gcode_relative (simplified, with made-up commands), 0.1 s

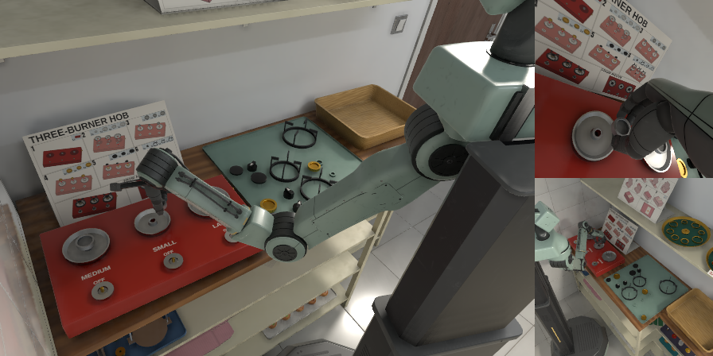R 395 528 145, 0 -1 -100, 100 -2 0, 29, tips 20 32 148, 31 81 150, 8 80 150, -13 52 67. Base. Camera -385 467 909, 72 -23 -65, -22 -97 9

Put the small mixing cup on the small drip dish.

G91 G1 X-2.4 Y8.1 Z-0.9 A0.0 B0.0 C0.0 S14.5
